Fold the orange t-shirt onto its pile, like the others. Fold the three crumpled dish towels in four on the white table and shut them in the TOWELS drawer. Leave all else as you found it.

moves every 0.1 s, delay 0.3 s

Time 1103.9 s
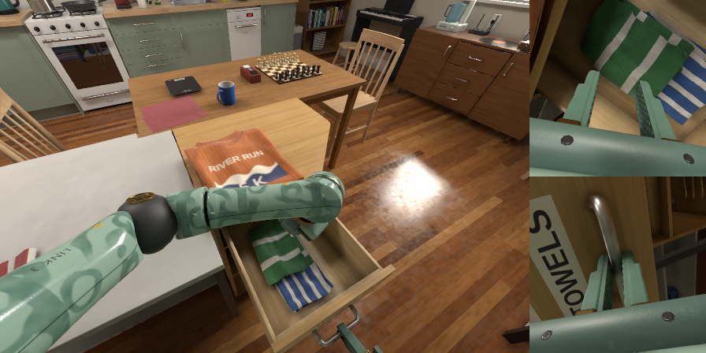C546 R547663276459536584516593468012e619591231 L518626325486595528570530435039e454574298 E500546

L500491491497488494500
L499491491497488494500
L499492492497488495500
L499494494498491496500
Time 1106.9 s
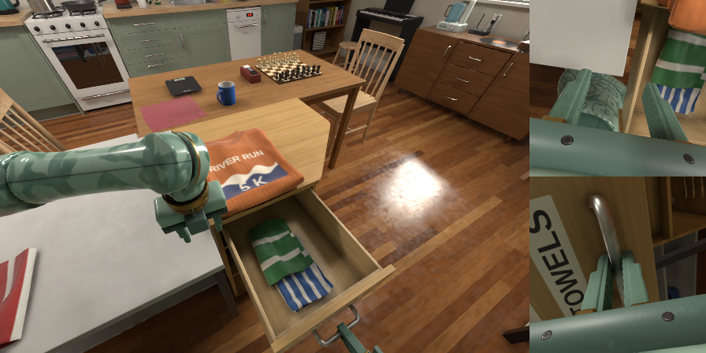C546 R547664276459536584516593468012e619591231 L466604308497600506590500543055e396554293 E500546

L455499490500482499500
L457500489500482499500
L457500488499482499500
L457500488500481499500
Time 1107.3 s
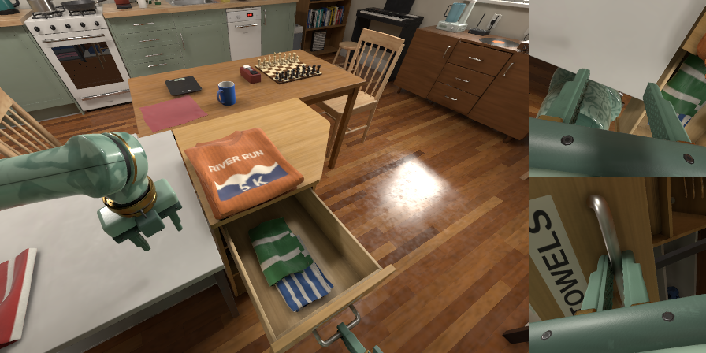C546 R547664276459536584516593468012e619591231 L446603306498600505575498566058e379551278 E500546

L458501488500481499500
L458501487500482499500
L458501486499482500500
L458501486500482500500
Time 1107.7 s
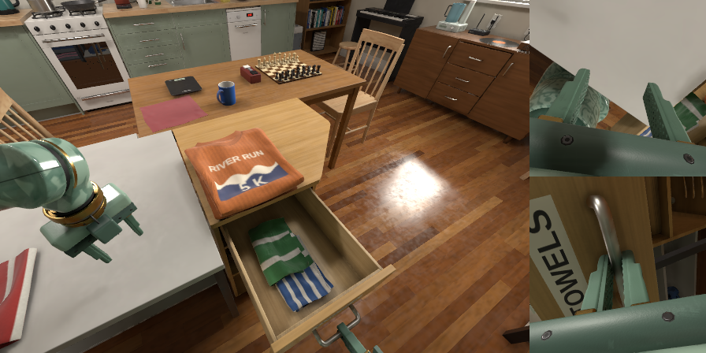C546 R547664276459536584516593468012e619591231 L428603301498600505555497584058e367547260 E500546

L459501485500482499500
L458502482500482499500
L459502481500482499500
L459503479500482500500
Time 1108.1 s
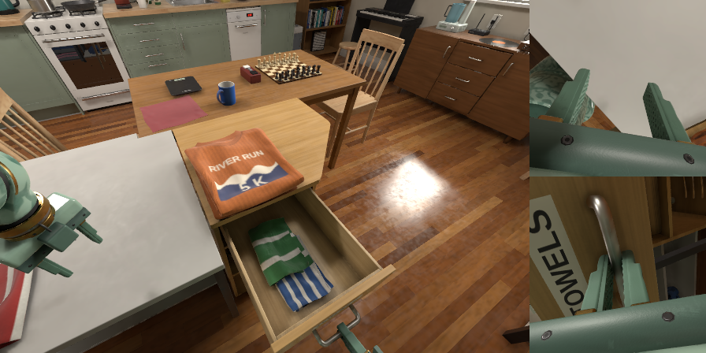C546 R547664276459536584516593468012e619591231 L410603296498600504531497595058e362542241 E500546

L459504475501482500500
L461506471501482499500
L462507468501482499500e510488457
L463509465501482500500
